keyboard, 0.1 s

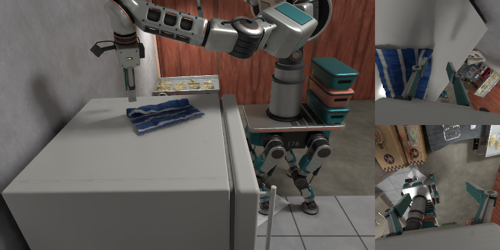R 69 191 1654, 15 99 -1, 6 0 100, 144. L -212 304 836, -14 95 28, -29 -31 91, 54. Camera 1238, -3 47 88, 100 7 0

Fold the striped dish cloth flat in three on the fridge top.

L> d4 f1 s8 i4 q1 j1 x9
